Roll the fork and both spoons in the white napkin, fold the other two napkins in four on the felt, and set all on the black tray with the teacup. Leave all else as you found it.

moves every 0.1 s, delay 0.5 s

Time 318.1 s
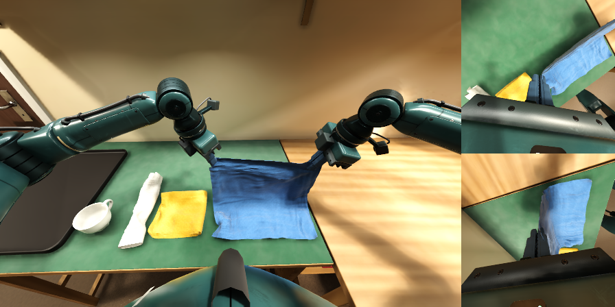C540 R562585332475594523494522403002e628540265 L490581332525594523568500426002e407547296 E500540

R500513518503501500500 L499514518503497500500
R500509518503500500500 L499509518503497500500
R501507518503501500500e494500509 L500506518502497499500
R500504518 L500504518502497499500
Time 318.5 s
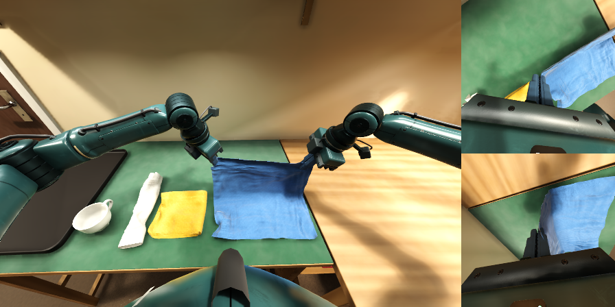C540 R562593341475592529492528404002e626543269 L490589341525592529572502430002e409551296 E500540

R500501519502501500500 L499502519
R500500519502500500500 L499500519501498500500
R501501519502500500500 L500500519501498500500
R501501518 L500500518502498500500
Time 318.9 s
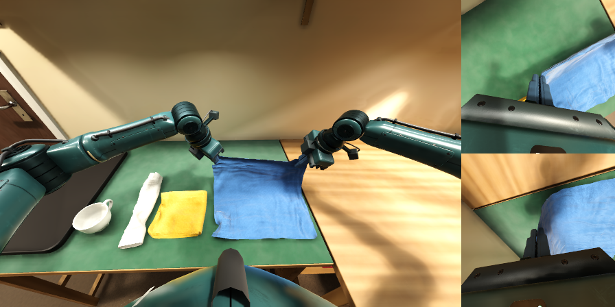C540 R562597349476591534491532406002e623545272 L490593349525591533575504434002e411553297 E500540

R500500516501501500500 L499500516
R500500512 L499500512
R501500508 L499500508
R501500504 L500499504501499500500
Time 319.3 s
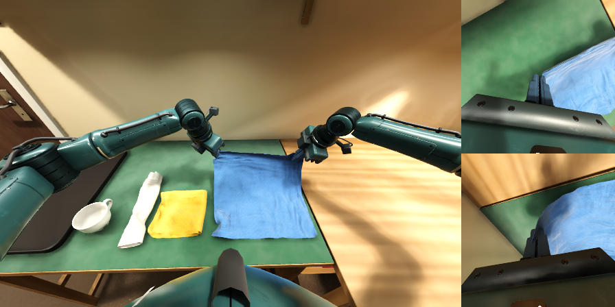C540 R562598357476590536490535407002e620545277 L491594358524590535577505436002e414553298 E500540

hold
hold
hold
hold
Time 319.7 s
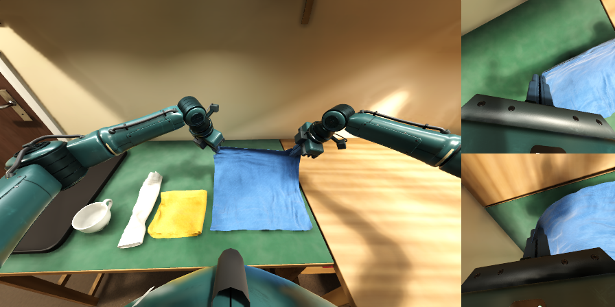C540 R562598363476590537490535407002e617546280 L490594363524590537577505437002e417553300 E500540

R500499497499500500500 L499499497498500500500
R500497493497499500500 L499498493496501500500
R500495488494498499500 L500496487494502500500
R500493483492498499500 L500494482492502500500
R500492480491498500500 L500493479490502500500
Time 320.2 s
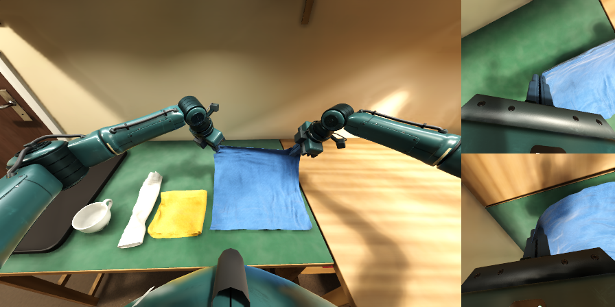C540 R562598363476590537490536407002e617546280 L491594364524589538578505437002e417553300 E500540

R500493478490497500500 L500494477490502500500
R500495478491497500500 L500495477491502500500
R500496479492498500500e503494497 L499497478492502500500
R500498479493498500500 L500499479493502500500
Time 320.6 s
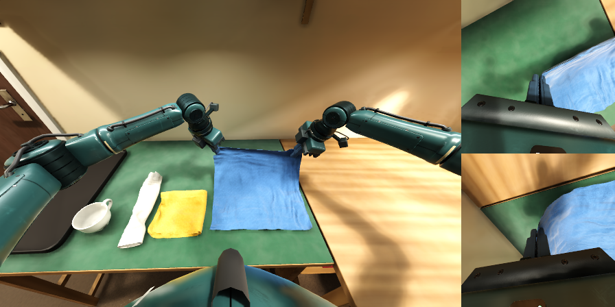C540 R562596358476593529492528404002e617544280 L491592358525592529576500435002e416552299 E500540

R500500479493498500500 L500501479493502500500
R500502479493499500500 L500502478494502500500
R500502479494499500500 L500502478495502500500
R500502479495498500500 L500503479495503500500
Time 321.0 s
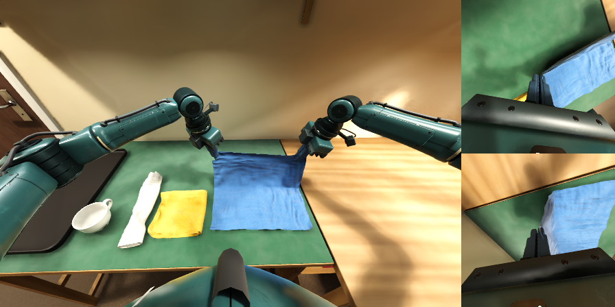C540 R562594349474595515495515401002e619543278 L490590348526595515574491433002e414551299 E500540

R500503479496498500500 L500503479496503500500e496500498
R500503480497499500500 L500504479497503500500e494499497
R500503480498500500500 L500504479498504500500
R500506480 L500507479500504500500
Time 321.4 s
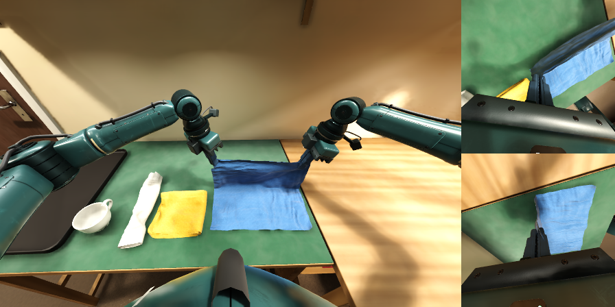C540 R562594339474596506498505400002e621543276 L490591339526596506572485432002e412553298 E500540

R500509481501500500500 L501509479502504501500
R500511481504501500500 L500512480505504501500
R500513481505502500500 L500516479507504500500
R500516482506502500500 L500518480508504500500
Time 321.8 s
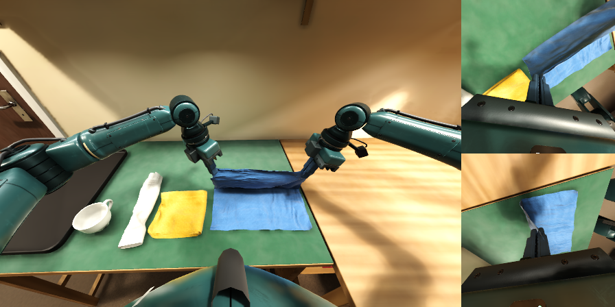C540 R562596330474597501499501400002e624543271 L490592329526597501568482429002e410553296 E500540

R500517484507501500500 L500518482508504500500
R500516486507501500500 L500518484508504500500
R500515488506502500500 L500517486508505501500
R500515489506502500500 L500516488507505502500
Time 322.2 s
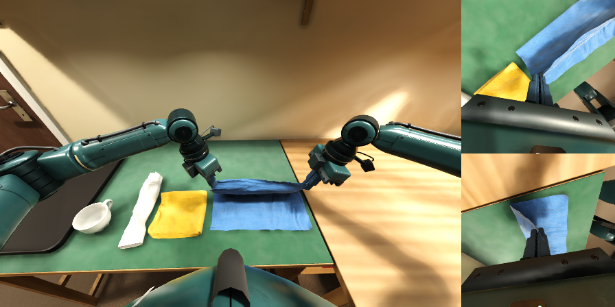C540 R562601322474596506498506400002e628544264 L490598320526597506564488424002e406556293 E500540

R500515491506502500500 L500516490507505502500
R500515492506502500500 L500517491508505502500
R500516492507502500500 L500518491509505502500
R500515493507501500500 L500517492509505502500
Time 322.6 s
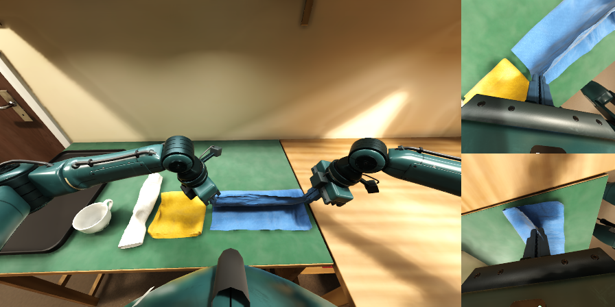C540 R562608316475595517495516401002e631546257 L490606313526595516559498419002e403560290 E500540

R500514494506501500500 L500516493508505502500
R500513495506502500500 L500515494507505502500
R500511496505502500500 L500513495506504502500
R500508497504501500500 L500509496505503501500
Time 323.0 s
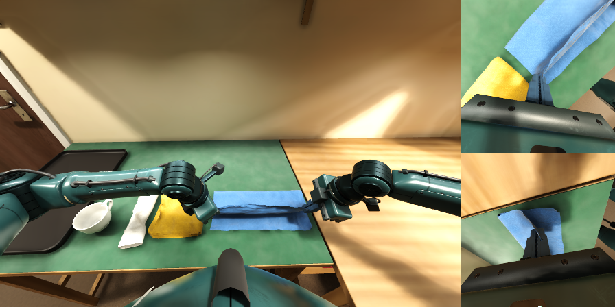C540 R562615312475593527492526404002e633547252 L490613309524593526553510416002e402564288 E500540

R500505498 L500505498503502500500
R500502499501500500500 L500503499502501500500
hold
L500500500
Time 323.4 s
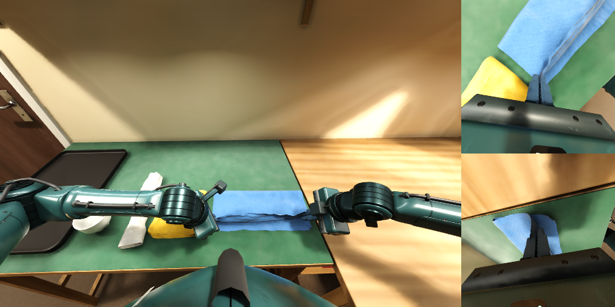C540 R562621309476590535490534406002e634549249 L490620306524591535546521414002e402568287 E500540

hold
hold
hold
hold
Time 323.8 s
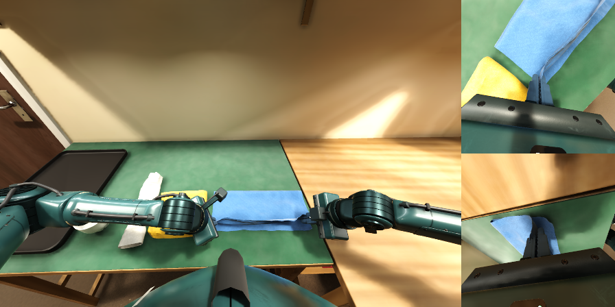C540 R562622309476590538490536407002e634549248 L490621305524589538545524414002e402569286 E500540

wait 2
R500498503499500500500 L500496504498499500500
R500494507498500500500 L500491509497497500500
R500490511496499500500 L500485515495496499500
R501487514495498500500 L500480520493494498500
R500484517494498500500e496494515 L500476524492492498500
R500483519494499500500e494494518 L500474525491492497500
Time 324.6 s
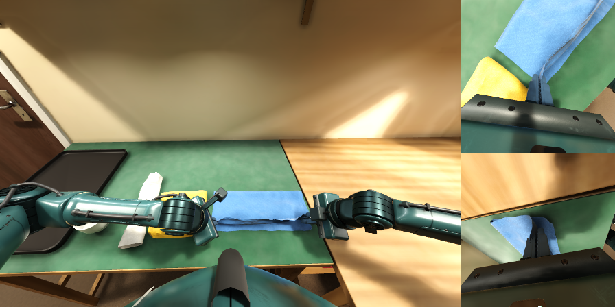C540 R562622309476590537490536407002e634549248 L490621306524590537545523414002e402568286 E500540

R500484518494499500500e494495517 L500475524492492497500
R500486515495498500500 L500478521493493497500
R500488512496499500500 L500483516495495497500
R500492508 L500490510497496498500
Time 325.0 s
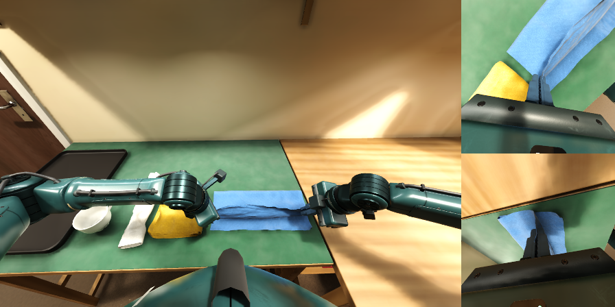C540 R562616315475592530492529405002e633548253 L490612314523593530553514416002e403563289 E500540

R500499501 L500499502500498499500
R500505495503500500500 L500507495503501500500
R500510490506501500500 L499514488506502501500
R501512487507502500500 L500519483508503501500
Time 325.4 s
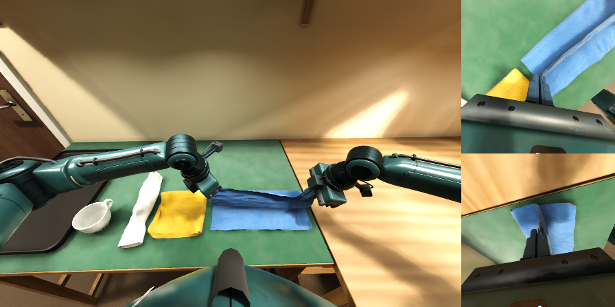C540 R562609322475594522494521402002e630546259 L490602323525594522562502421002e404558292 E500540

R500512486507502500500 L500520483509504502500
R500512487507502500500 L500519484508504502500
R500511488506502500500 L500517485507503502500
R499510490505501500500 L500516486506504503500
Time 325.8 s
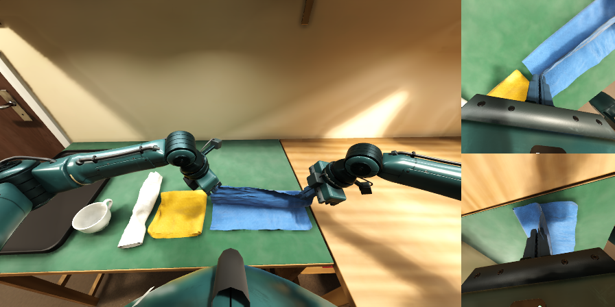C540 R562610321475593526493525403002e631546257 L490605322525593525562505422002e403559291 E500540

R500511491505501500500 L500515487506505503500
R500511491505501500500 L500515487506505503500
R500510492504501500500 L500514488506505503500
R500509494504501500500 L500512490506505503500
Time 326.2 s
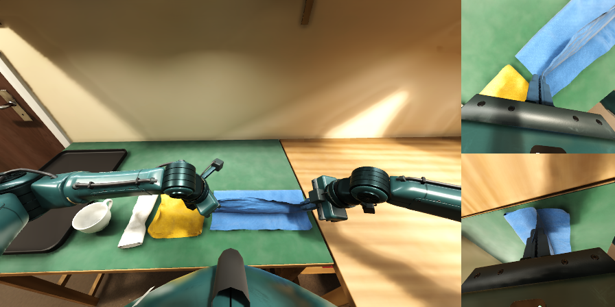C540 R562616315476590536490534407002e633547251 L490613315524590535557516420002e402564288 E500540

R500506495503501500500 L500508493504504502500
R500504496 L500506495502502501500
hold
L500501500501500500500
